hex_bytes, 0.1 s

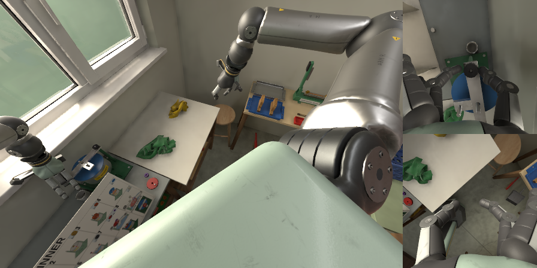R 99 446 522, -13 97 22, 85 0 53, 37, tips 0 -28 145, 23 102 129, 0 26 146, -23 102 129. L -627 626 159, -14 96 -24, -81 3 59, 31, tips 0 26 145, 23 -103 129, 0 -23 147, -23 -97 134. Base. Camera 838, 0 84 55, 100 0 0

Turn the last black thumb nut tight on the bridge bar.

800800800800800800B4E8008008008008008008008008008008008008058047F08007F3859C968007DC801800800800800835801800800800800800800
